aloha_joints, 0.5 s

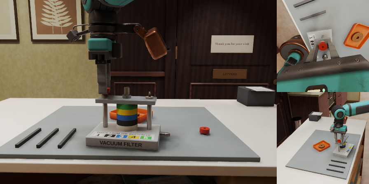R joints -1 10 83 0 87 123, 763 17 143, 0 0 -100, 85 -53 0, 34. Base. Camera 219 211 231, 87 -47 -17, -47 -88 0
[-0.026, 0.178, 1.443, -0.003, 1.521, 2.153, 0.31, 0.000, 0.000, 0.000]

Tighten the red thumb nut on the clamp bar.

[-0.024, 0.174, 1.447, 0.001, 1.512, 0.839, 0.31, 0.000, 0.000, 0.000]
